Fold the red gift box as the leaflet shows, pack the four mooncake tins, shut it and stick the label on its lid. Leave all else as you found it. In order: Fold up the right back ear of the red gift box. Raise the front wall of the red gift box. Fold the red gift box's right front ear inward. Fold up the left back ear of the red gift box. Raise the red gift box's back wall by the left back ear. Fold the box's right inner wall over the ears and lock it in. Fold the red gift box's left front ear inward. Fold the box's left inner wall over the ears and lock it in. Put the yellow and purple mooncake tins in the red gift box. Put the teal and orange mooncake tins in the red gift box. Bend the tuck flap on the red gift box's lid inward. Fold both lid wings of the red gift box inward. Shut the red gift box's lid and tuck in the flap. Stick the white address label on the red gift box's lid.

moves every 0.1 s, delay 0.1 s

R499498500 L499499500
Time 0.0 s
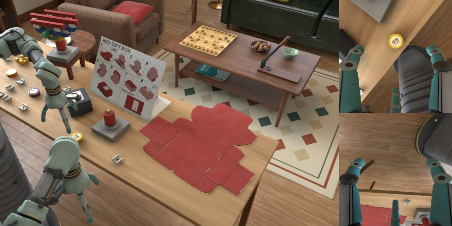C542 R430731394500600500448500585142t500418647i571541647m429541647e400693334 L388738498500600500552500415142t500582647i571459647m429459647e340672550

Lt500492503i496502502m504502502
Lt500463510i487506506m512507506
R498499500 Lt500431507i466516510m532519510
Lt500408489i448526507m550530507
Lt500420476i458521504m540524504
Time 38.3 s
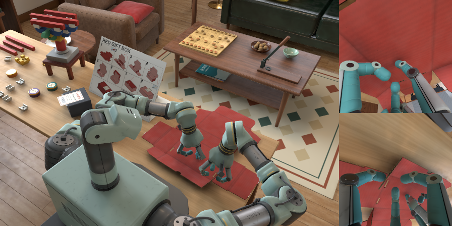C542 R543755438473596500427480566040t500465634i521512633m479512632e587709375 L532764468524596488553497585016t500511652i516490608m484490608e448706487

R491459495504495494500t500500501 L514495526504516498500t500490495
R487475496507491489500t500505499m498501500 L516498529505518498500t500490495
R484490496510488485500t500509496 L516499530505518498500
R484495497511487484500t500508496 L515500528505516498500
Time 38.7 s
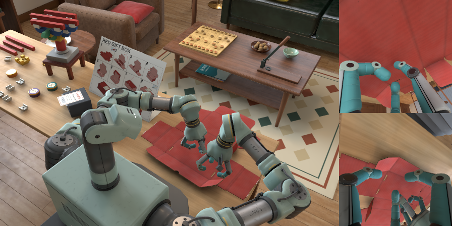C542 R540744437481598504422483560049t500463636i526515633m474515632e588701377 L537762477524596488567492574010t500502648i516490608m484490608e453703486

R484496497511486484500 L511505519504511498500
R484496497511486483500 L505512509
R483496497511486483500 L501519501
R483496496511486483500 L499520500
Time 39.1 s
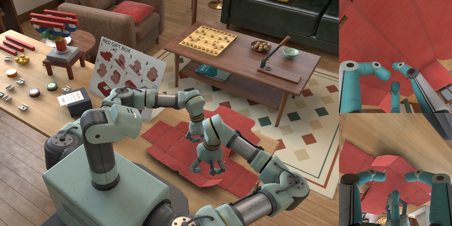C542 R536743436499599515411493544045t500469633i526515633m473515632e586695382 L541765483524596489575489565009t500500647i516490608m484490608e456703484

R483496497511486484500 L499514500500500500500
R485500496511487485500
R487520495507491489500e492498512 Lt500503502
R489538492e493514507
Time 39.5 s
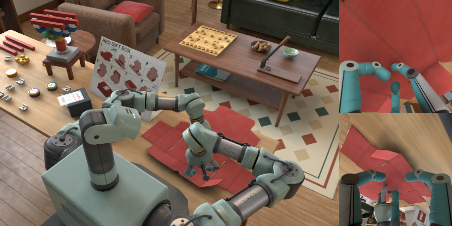C542 R531742436515595529405506529045t500469633i526515633m473515632e583691387 L542767484526596489575487564011t500497645i516490608m484490608e457704484

R493537493e496518502 Lt500504503
hold
R499505499 Lt500505504
Lt500506504
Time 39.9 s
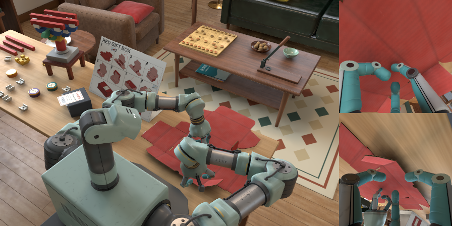C542 R529753434517594530404509527045t500469633i526515633m473515632e582695388 L542767484525596489575487564011t500497644i516490608m484490608e457704484

hold
Lt500507505
Lt500508505
Lt500508506
R499499501 Lt500509506
hold
Lt500510506
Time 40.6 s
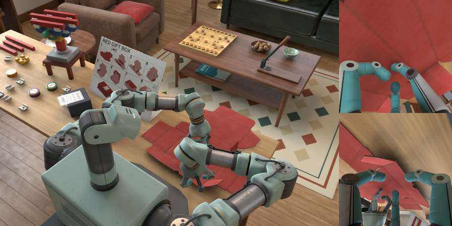C542 R528753434517594530404509527045t500469633i526515633m473515632e582695388 L542767484525596489575487564011t500497645i516490608m484490608e457704484

Lt500511506
hold
Lt500512506
R500510500501500500500
R500529502501500501500 Lt500513507
R501541503
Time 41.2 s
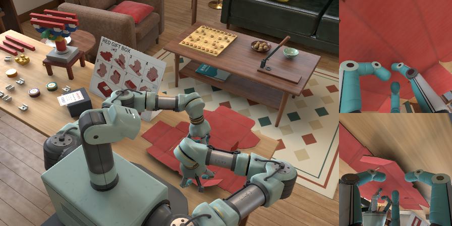C542 R528756434517594531404508527045t500469633i526515633m473515632e582698388 L542766484525596489575487564010t500498646i516490608m484490608e457704484

R502538504 Lt500513507
R506524508 L497512498t500514507
R513508516e503501496
R517497519500502501500e505487498 Lt500515507
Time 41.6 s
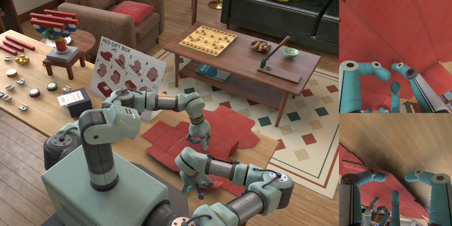C542 R530766437516594531404508527045t500469633i526515633m473515632e582705386 L542766484525596489575487564010t500498646i516490608m484490608e457704484

R516490516500505503500e507483497
R515486510500510505500 Lt500515507
R515483508500514507500 Lt500516507
R516483507499516508500
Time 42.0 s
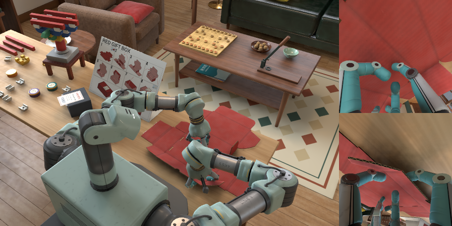C542 R535763441515595529407503536047t500469633i528516633m473515632e584701384 L541766483525596489575488564010t500499646i516490608m484490608e457704484

R515486507498515507500
R513490506498514507500i496498498
R512492505498512506500i495497498 Lt500515507
R511494504498512506500i494497497
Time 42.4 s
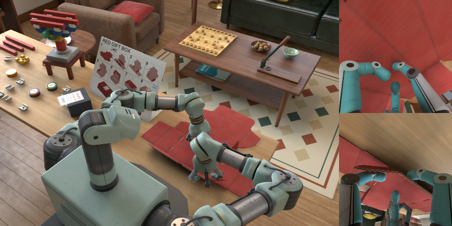C542 R540759443511596525414497551048t500469632i531517634m473515632e585700382 L541766484525596489575487564009t500501647i516490608m484490608e457704484

R511495504498511506500t500499501i494498499m502499500
R510496504498511506500t500503499i490495496m507496497
R510497504498511506500t500508497i485492493m512493494 Lt500512506
R509498503499512508500t500509496i482491492m512493493
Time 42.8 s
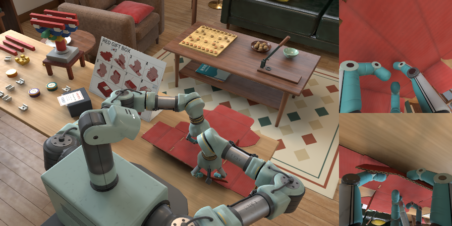C542 R543758444508597521422492562041t500472632i529516634m479512630e586701380 L542766484526596489575487564011t500503648i516490608m484490608e457704484

R508499502499513510500t500508497i483491491m510495496 Lt500510505
R508499502499513511500t500505499i488495495m504498500
R507499502499513512500t500501501i494498497m500500503
R507500504499512512500t500499502i496500499m497502504 Lt500506503
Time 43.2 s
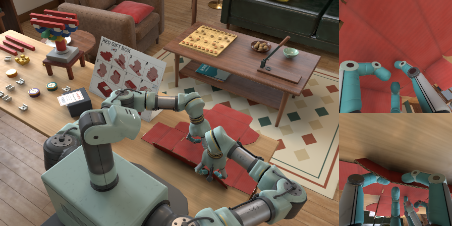C542 R545758444499598520433485573024t500479629i522511632m487508627e587705377 L542766484526596490575486564013t500506649i516490608m484490608e457704484

R509501507499510512500t500497502i497500499m496502503 Lt500505503
R511503510497508512500i496500499m496502503 Lt500503502
R512505513496505513500t500496502i495501498m496502502 Lt500502502
R512508514496504514500i494501498
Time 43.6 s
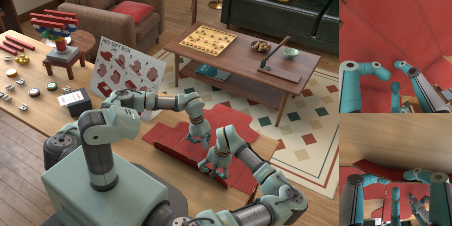C542 R548759447487598517443478579032t500477631i527511633m483510631e587708375 L542766484526596490575486564012t500505650i516490608m484490608e456704484

R512509514496503515500 Lt500501501
R511512513496504515500i495501499 Lt500501501
R510514513497504515500t500499500m499501500 Lt500500501
R509515511499504515500 Lt500499500
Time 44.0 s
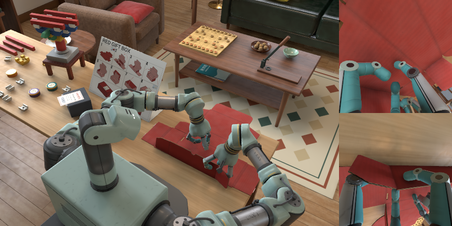C542 R551762451470594514451472583034t500475632i527511633m481511632e586712375 L542766484526596490575486564012t500505649i516490608m484490608e457704484

R508516510501504514500
R505514507502504511500i495501500m499501501 Lt500497499
Lt500498499
Lt500497499
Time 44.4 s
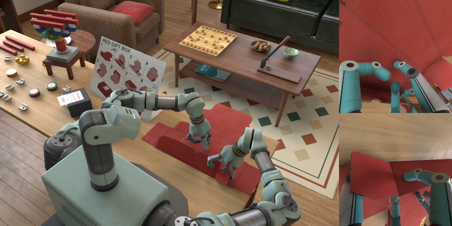C542 R553766454458589517459464584035t500475632i526513633m480512632e584717374 L542766484527596490575486564011t500504649i516490608m484490608e457704484

Lt500497498
R499503500 Lt500496498
R499503500499500500500 Lt500495497
Lt500494497
Lt500493497
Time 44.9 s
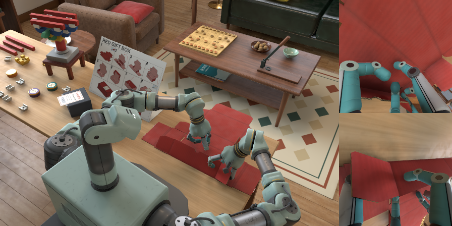C542 R553766454457588517459464584036t500475632i526513633m480512632e584717374 L542766484527596490575486564011t500504648i516490608m484490608e457704484

hold
Lt500493497
Lt500492497
Lt500491496
hold
Lt500492497
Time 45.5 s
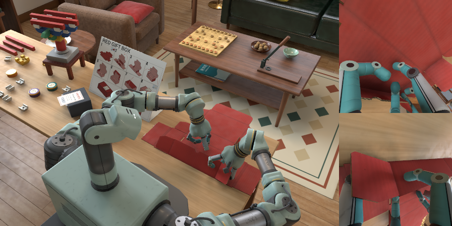C542 R553766454456588517459464584036t500475632i526513633m480512632e584717374 L542766484526596490575486564010t500499646i516490608m484490608e457704484

hold
Lt500495498
Lt500496498
Lt500497499
Lt500498499
Lt500499500
hold
Lt500500501
Lt500501501
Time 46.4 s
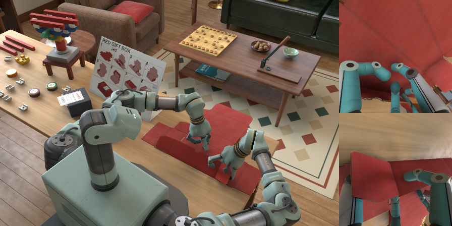C542 R553766454456588517459464584036t500475632i526513633m480512632e584717374 L542766484526596490575487564010t500498646i516490608m484490608e457704484

hold
Lt500501501
Lt500502501
R498500499501499496500
R495495496502497492500
R492490493502495488500 Lt500502502
R491487491502493485500
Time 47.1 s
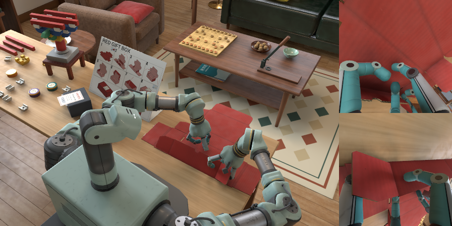C542 R552764453462591517455466582035t500475632i525513633m480512632e585716373 L542767484526596490575487564010t500498645i516490608m484490608e457704484

R490486491503492485500 Lt500503503
R490488491504490486500
R489489491505489487500i498501499 Lt500504503
R488491490504488487500
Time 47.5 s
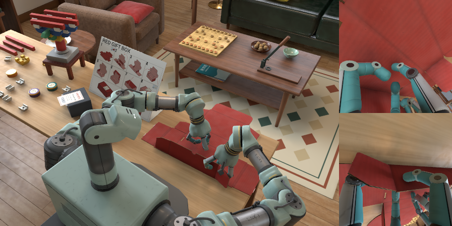C542 R550761449476595518441471575034t500475632i524512633m480512632e587711373 L542767484526596490575487564010t500498646i516490608m484490608e457704484

R488480491504488487500
R489461492502488488500 Lt500505503
R496453485505490488500
R508461471510493489500
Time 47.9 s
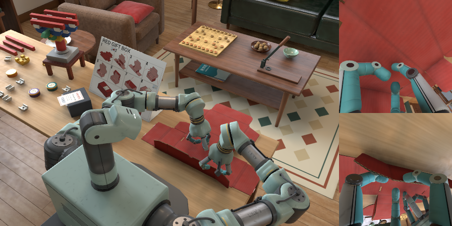C542 R547750447488597520427478565034t500475632i523513632m480512632e589702375 L542767484526596489575487564010t500498645i516490608m484490608e457704484

R519477457515495490500t500497501i502501500m495502500
R525486450518496491500t500495501i504502500m494503500 Lt500506504
R521490458515497493500m494503500
R512494475509499496500t500497500
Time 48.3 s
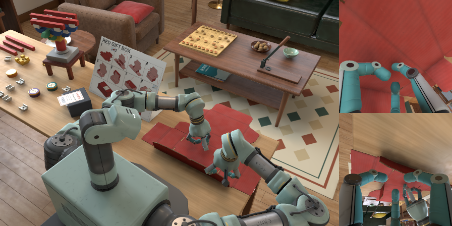C542 R554744432498593537421476556042t500471633i526515632m475514633e596700355 L542767484525596490575487564010t500499646i516490608m484490608e457704484

hold
Lt500506504
R499499501
hold
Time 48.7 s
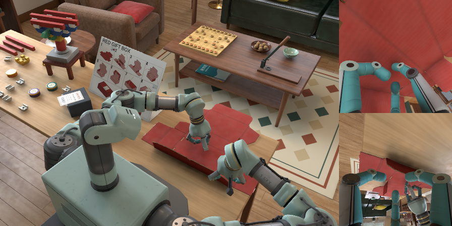C542 R555743430499592540421475556045t500470633i527515632m474515633e597700351 L542766484526596489575487564010t500498646i516490608m484490608e457704484

Rt500503502i499500502m501500502 Lt500507504
Rt500518508i497500510m503498510
Rt500537508i492498518m507495518 Lt500508504
Rt500551500i491499520m508494520
Rt500547490i489497513m510493513
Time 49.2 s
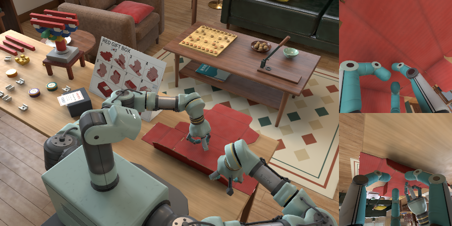C542 R555743429499592540421475556027t500494642i525516647m475514647e597700351 L542767484525596489575487564010t500499645i516490608m484490608e457704484

Ri489496505m509495505
Lt500507505
Rt500503498i495497499m505498498
Rt500494505i490493490m510495491
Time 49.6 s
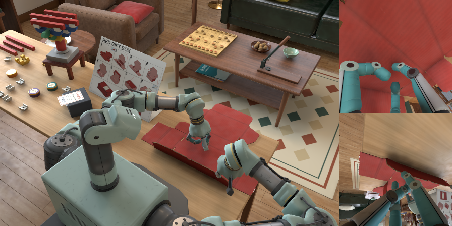C542 R555743429499592540421475556030t500532631i514513656m484509656e597700351 L542767484525596489575487564010t500499645i516490608m484490608e457704484

Rt500478514i497495476m504498476 Lt500508505
Rt500472514i504498460m497502460
Ri509502465m492505465 Lt500509505
Rt500483508i506505476
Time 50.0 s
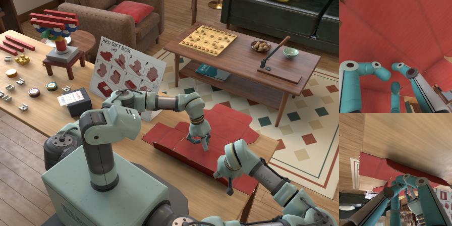C542 R555743430499592540421475556014t500519638i513505629m487504629e597700351 L542766484525596489575487564010t500499646i516490608m484490608e457704484

Rt500491504i501503486m499503486
Rt500494502i503502494m498502494
Rt500496501i502501497
R498507497499501501500
